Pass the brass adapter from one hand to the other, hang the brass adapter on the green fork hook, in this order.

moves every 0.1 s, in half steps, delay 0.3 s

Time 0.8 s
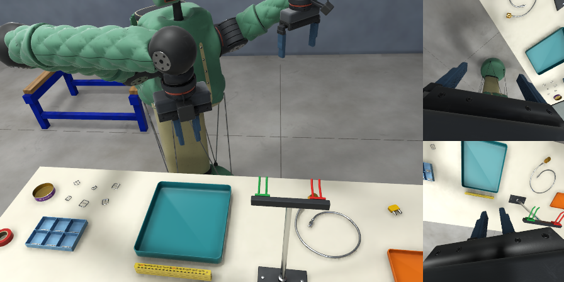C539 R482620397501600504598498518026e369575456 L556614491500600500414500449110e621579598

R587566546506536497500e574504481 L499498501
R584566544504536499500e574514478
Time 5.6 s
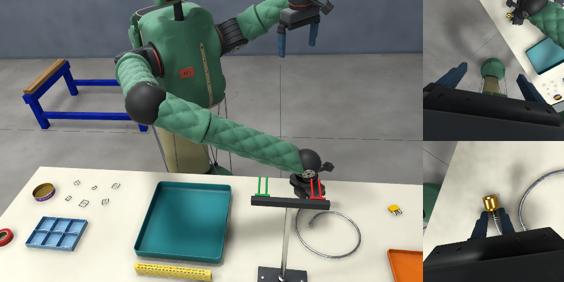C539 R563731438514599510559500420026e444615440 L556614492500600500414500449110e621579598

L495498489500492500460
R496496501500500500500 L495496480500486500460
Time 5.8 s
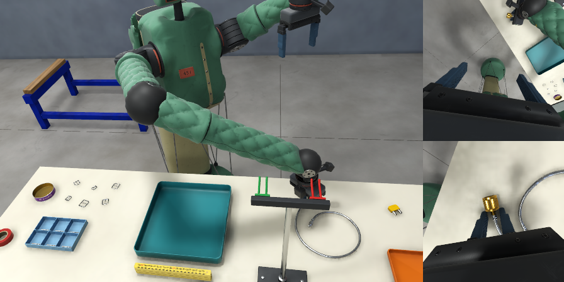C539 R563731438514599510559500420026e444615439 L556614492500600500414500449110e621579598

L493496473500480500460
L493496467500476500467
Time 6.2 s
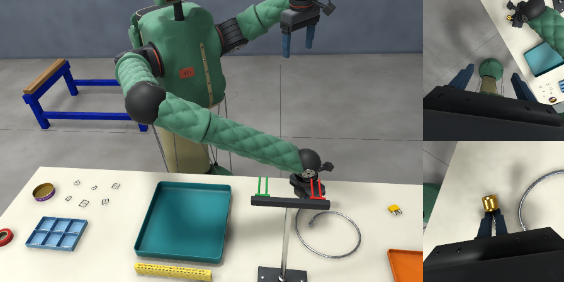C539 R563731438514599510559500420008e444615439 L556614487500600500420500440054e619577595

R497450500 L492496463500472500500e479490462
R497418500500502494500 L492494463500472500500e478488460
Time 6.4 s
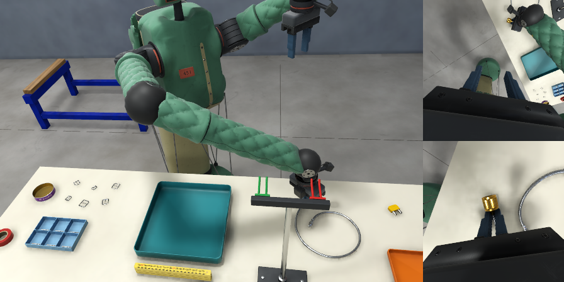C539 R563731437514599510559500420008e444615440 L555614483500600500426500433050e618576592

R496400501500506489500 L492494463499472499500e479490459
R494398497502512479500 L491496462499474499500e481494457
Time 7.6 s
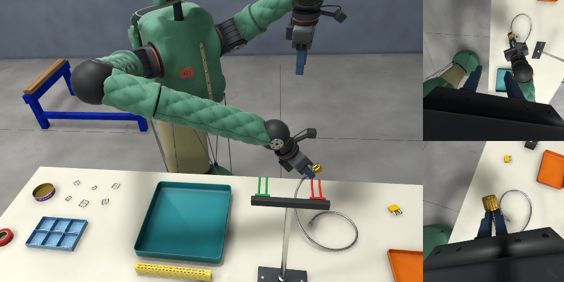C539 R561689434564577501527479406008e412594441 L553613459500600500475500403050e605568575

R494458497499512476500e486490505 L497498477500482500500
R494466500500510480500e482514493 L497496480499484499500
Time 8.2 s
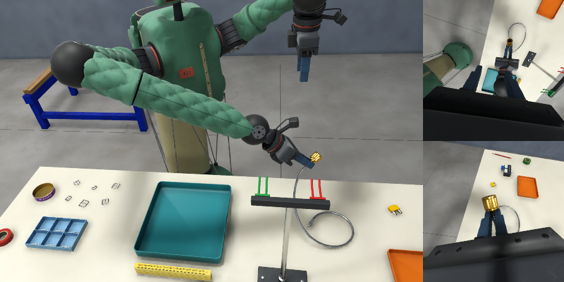C539 R560677432580559491508475404008e401590442 L552613451500600500494500400050e599566568

R490438493499518465500 L495496466499474499500
R490434493501520463500 L498496466497472500500e468502456
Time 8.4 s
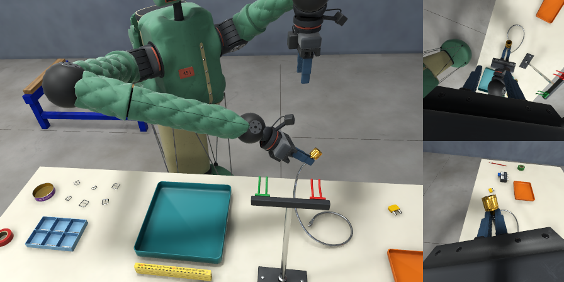C539 R559672431585552487500476403008e392604437 L551613447500600500502500400050e597566566

R492434494501520463500 L498496469499472501500
R492436494501520463500 L499496467500474500500
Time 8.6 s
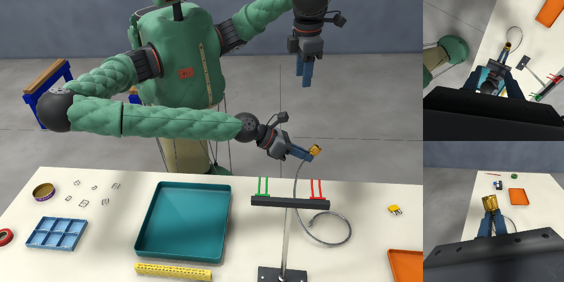C539 R558665429590538479488477403008e385619433 L550613442501600500514500401050e595565563

R492440494500518466500e496614493 L498496466500474500500
R493454496500514472500e501584496 L496498473500480500500
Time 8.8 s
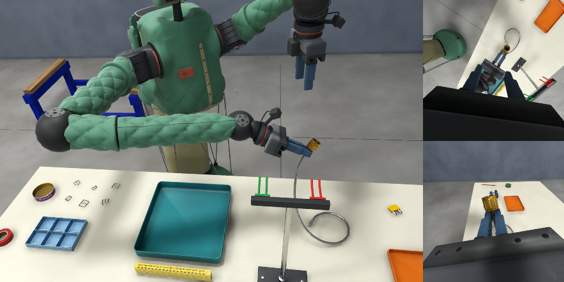C539 R556658428592527473478479405008e381633432 L550613439500600500523500403050e592564561

R497464500499510479500e509572497 L497498483499486499500e486514472
R499472501499508484500e513580499 L500496489499490499500e485510470
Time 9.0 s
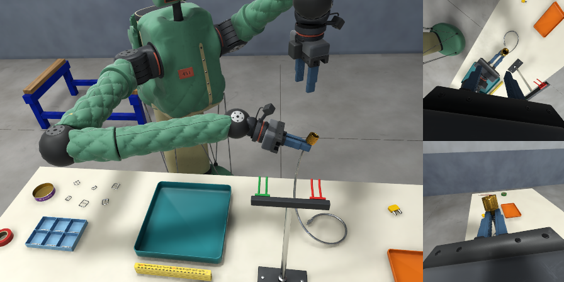C539 R555653427593517467470483406008e379644431 L550613435500600500532500405050e589564557

R499472504500508486500e520602503 L500496492499490501500e485508470
R497474503500508486500e524628507 L499498490499490501500
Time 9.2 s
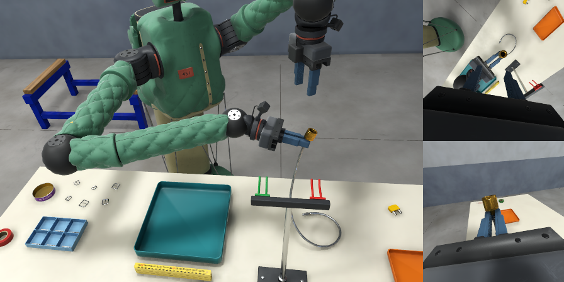C539 R555650426593511464466485407008e379650431 L549613433501600500536500407050e587564555

R500474503499506484500e538650516 L500498489500490500500
R499474501499506484500e546662525 L500496489500490500500
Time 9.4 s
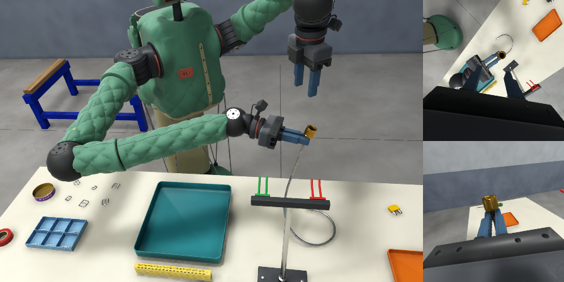C539 R554648426592508462464486408008e380659431 L549613432500600500538500408050e586564554

R497472500499508484500e559668535 L499498490500492500500
R499470501499508484500e573668546 L500498494499492499500
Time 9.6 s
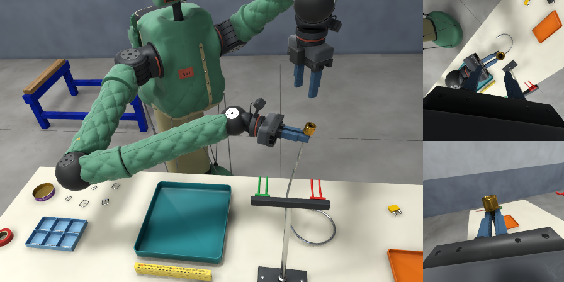C539 R554646426592504460461488409008e382673432 L549613430500600500542500409050e585564553

R494472500500510486500e587672561 L500496494499492499500
R494474500500510486500e597668573 L500496494500492500500
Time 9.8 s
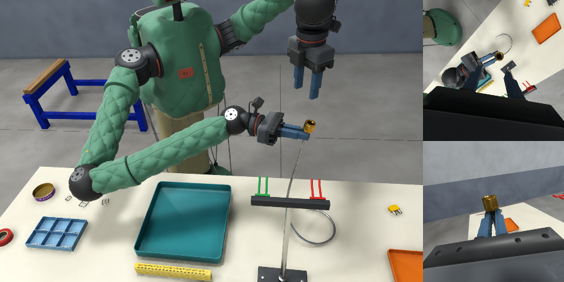C539 R553643426591499458458490410008e387688435 L549613429500600500544500410050e584564552

R496476499500508486500e611662588 L499496493500492500500
R501504501500500500500 L499498501500500500500
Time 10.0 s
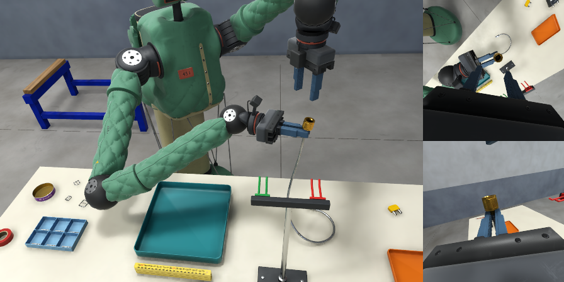C539 R552640425589494455454493411008e395705441 L549613428501600500548500412050e583563552

hold
hold
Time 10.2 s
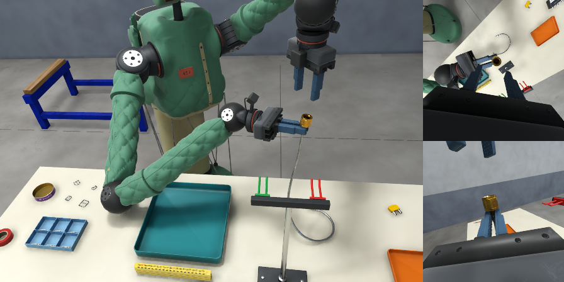C539 R551638426588492454453493412008e398711444 L549613427501600500550500413050e582563550

R500500503 L496496501
hold
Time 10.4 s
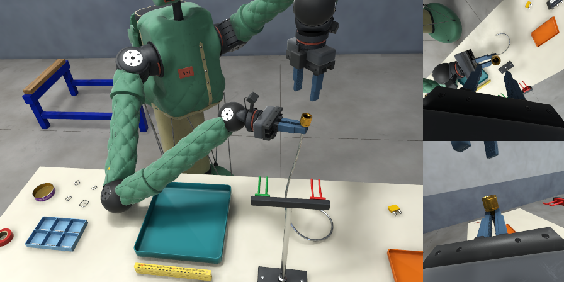C539 R552639424588493454453493412008e398711444 L550613428500600500548500412050e583564550

R497496500500500500500
R497490500
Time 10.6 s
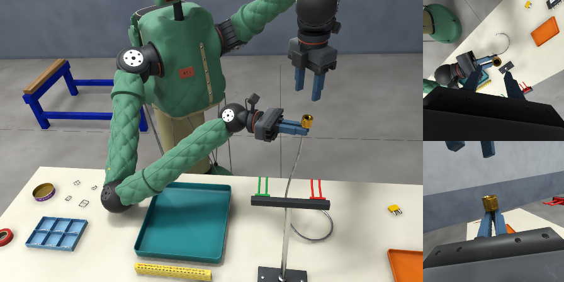C539 R552639424588493453453493412008e398711444 L550613428500600500548500412050e583564550

R497484500
R499478501
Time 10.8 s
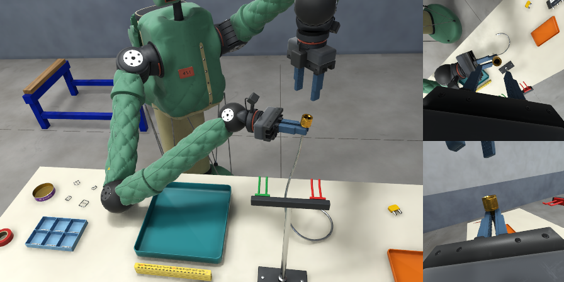C539 R552639424588493453453493412008e398711444 L549613428500600500548500412050e583564550

R500482506
hold
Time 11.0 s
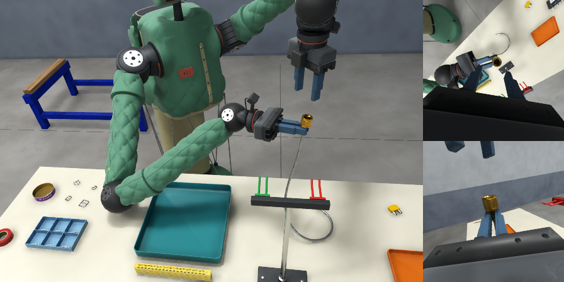C539 R551638424588493453453493412008e399710443 L549613427500600500548500412050e583564551

R501494507
R501496504
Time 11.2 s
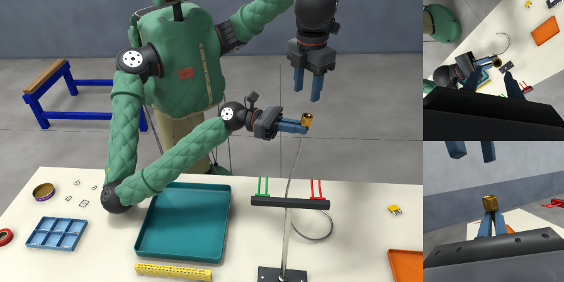C539 R551636424588493453453493412008e399709443 L549613427500600500548500412050e582564551

hold
hold
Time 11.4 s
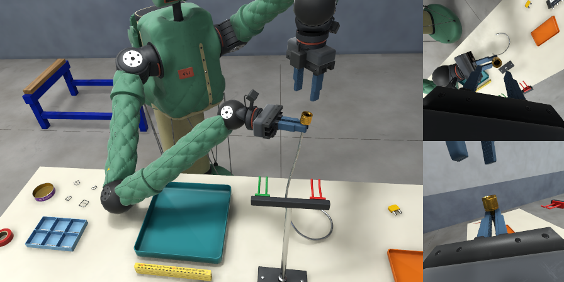C539 R551636424588493453453493412008e399709443 L549613428500600500548500412050e583564551

L503514500500498506500
L506532497498494513500
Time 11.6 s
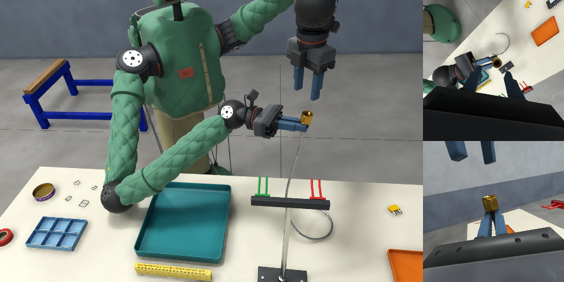C539 R551636424588493453453493412008e399709443 L549613428500600500548500412050e583564551

L511550495497490517500
L511552495497490517500
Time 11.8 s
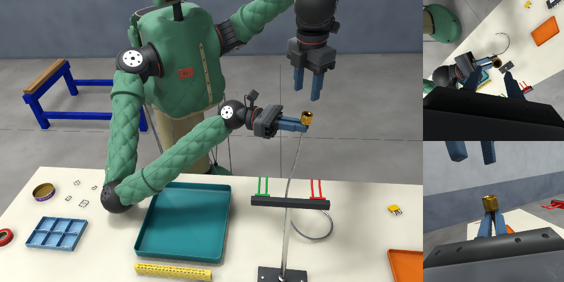C539 R551636424588493453453493412008e399709443 L549614427499600500549500413050e583564551

L506552497498494513500e520540480
L499540501
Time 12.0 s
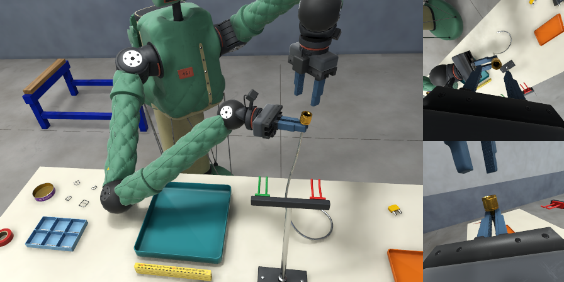C539 R551636424588493453453493412008e399709443 L550619426494600499551503414050e587568550

L494532503
L494526503
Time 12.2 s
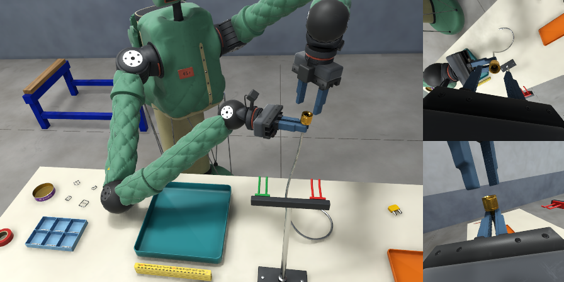C539 R552636424588493453453493412008e399709443 L551625425489599498553505416050e590571550

L497514503
L501504504
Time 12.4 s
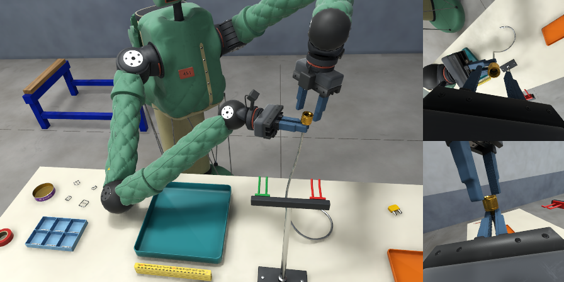C539 R551636424588493453453493412008e399709443 L550628425488599498553505416050e591572550

hold
hold
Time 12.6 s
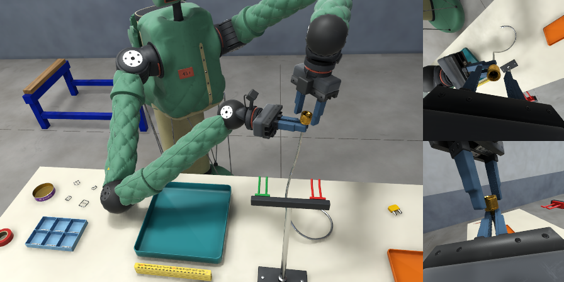C539 R551636424588493453453493412008e399709443 L550630425488599498553505416050e591573549

hold
hold
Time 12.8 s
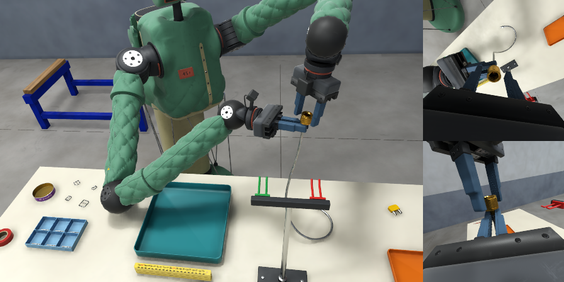C539 R551636424588493453453493412008e399709443 L550631425488599498553505416050e591573550

L500496506
L501494507
R501496504
hold
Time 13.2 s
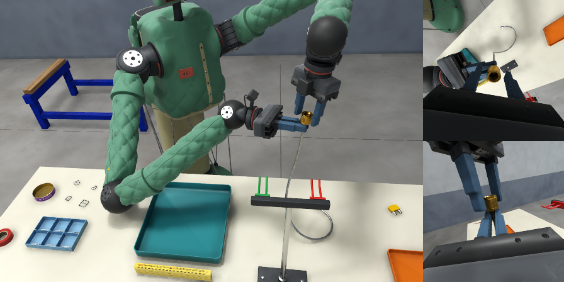C539 R551636424588493453453493412008e399709443 L550631425488599498553505416050e591573550

hold
hold
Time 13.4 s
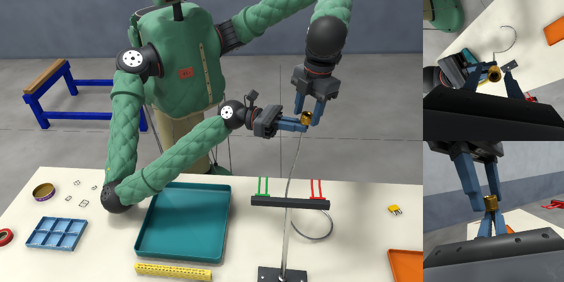C539 R551636424588493453453493412008e399709443 L550630426488599498553505416050e591573550

L500496503500500500460
L500496503500500500460
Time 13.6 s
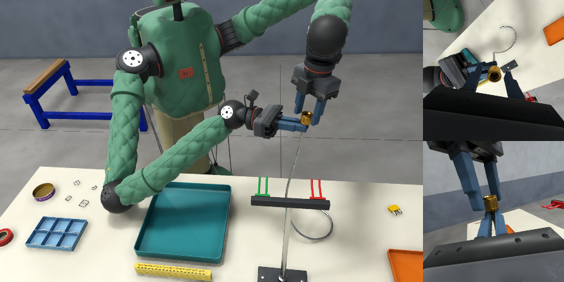C539 R551636424588493453453493412008e399709443 L550630426488599498553505416050e591573550

L500496503500500500460
L501498504499500501460
L500498506499500501472
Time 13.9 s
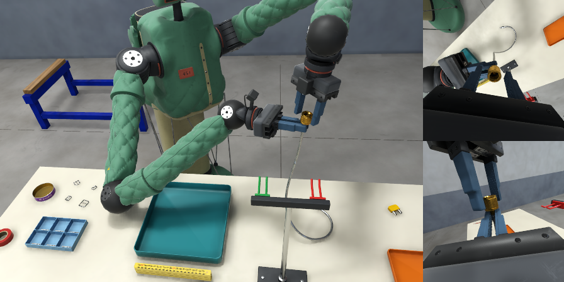C539 R551636424588493453453493412008e399709443 L550630426488599499553505416049e591573550

hold
hold
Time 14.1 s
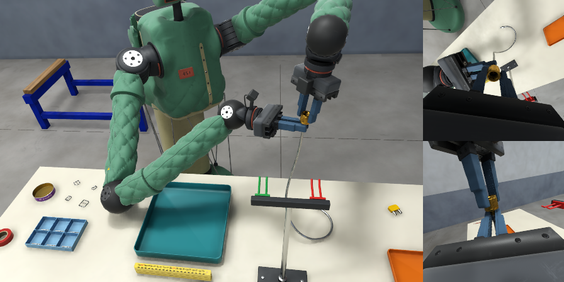C539 R551636424588493454453493412008e399709443 L550630426488599498553505416027e591573550

hold
R501496501500500500531
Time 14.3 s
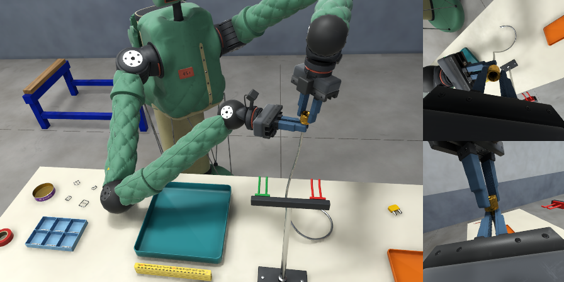C539 R551636424588493454453492412008e399709443 L550630426488599498553505416027e592573550

hold
hold
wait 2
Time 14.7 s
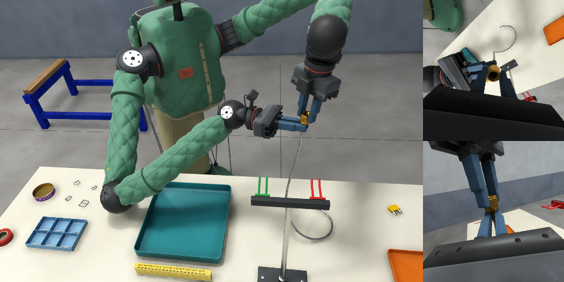C539 R551636424588493454453492412025e399709442 L550630426488599498553505416027e592573550

hold
hold
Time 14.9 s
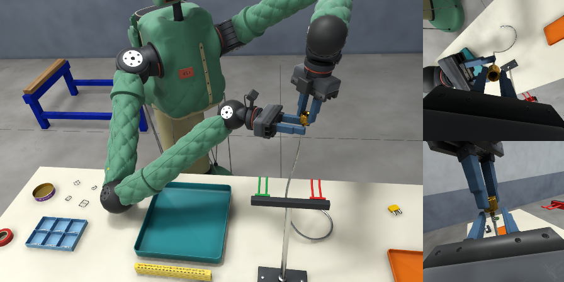C539 R551636424588493454453492412039e399709442 L550630426488599498553505416027e592573550

hold
R494498508501500501500
R480500517504498507500
R459500526507494513500 L496496499501498499500
R436500537510492521500 L482496487500494497500
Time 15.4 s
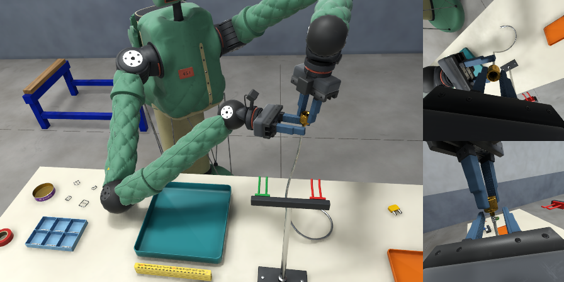C539 R551636424588493454453493412039e399709442 L550630426488599498553505416027e592573550

R419500543512490527500e406424480 L462498473501490496500
R407496543512490530500e397410483 L450498460500486494500
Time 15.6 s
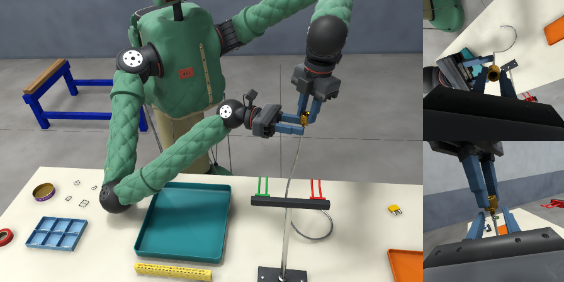C539 R547636426589498455455493411039e394706441 L550630425488599498554505416027e591573550

R402490542514490531500 L438500451502482493500e425508425
R403490541514492534500 L437500447502480493500e418510424
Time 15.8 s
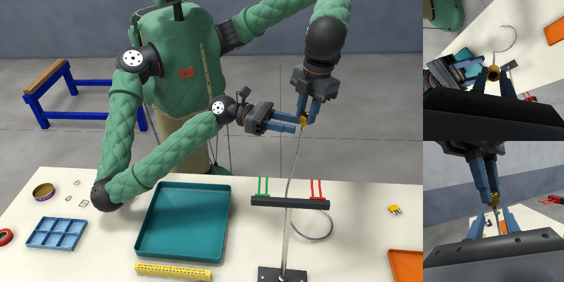C539 R539637431590508458458493409039e385699440 L547630423489599498557505418027e588573547

R413490540512492533500 L438500448502482493500e418516424
R426488536511492528500 L441500448502482493500e418522424
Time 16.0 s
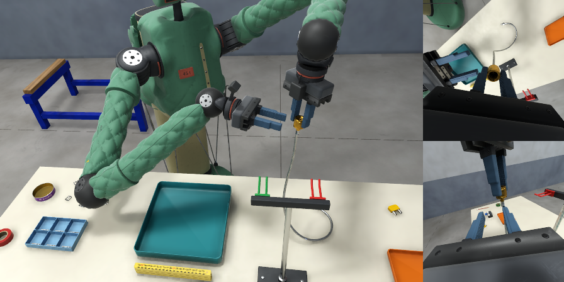C539 R532636434590516460461492408039e373689438 L542631419491600498560504420027e581572541

R443492530510494521500 L444500451502482493500e418526427
R456492523507496516500 L443500453500482494500e416530428
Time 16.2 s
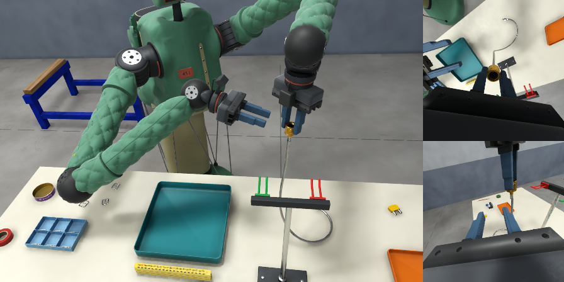C539 R519635438588531465465492407039e365681438 L534631411494600499567503426027e573572535

R470496515505498511500 L451500461500486494500e426534438
L464500471500490494500e438532448
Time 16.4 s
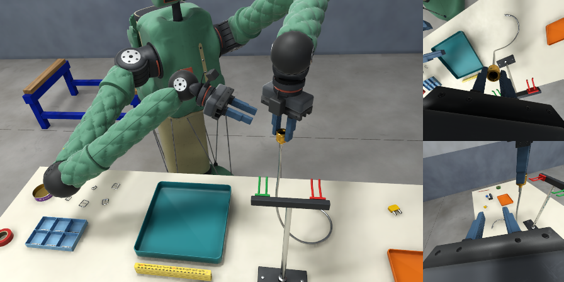C539 R513635441586539468468493406039e360675439 L528631406497600500572502430027e565572529

R500494506500498503500 L478498483500492497500e455528460
R503496506
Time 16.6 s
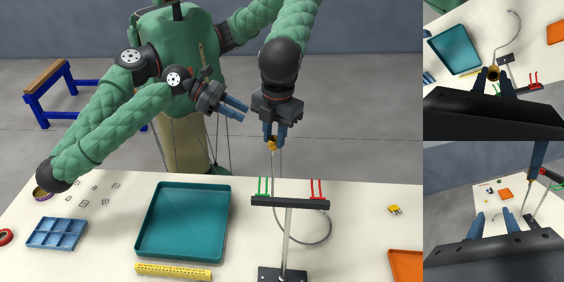C539 R510635442585542469469494405039e357673439 L523632402498600500575501434027e558574525

hold
L501494504
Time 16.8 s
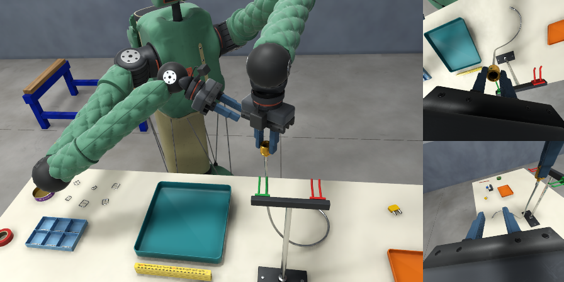C539 R509635442585544470469494405039e357673439 L519632399500600501577500437027e555574522

hold
hold
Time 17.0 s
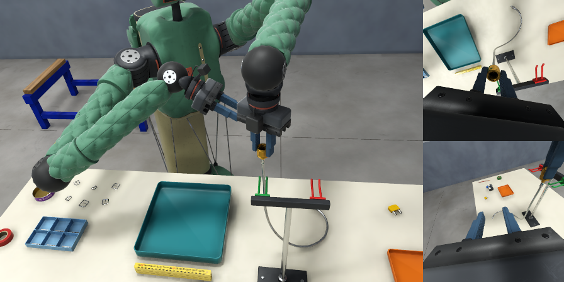C539 R509635443585544470470493405039e357673439 L519632398500600501578500437027e554574522

hold
R504498504
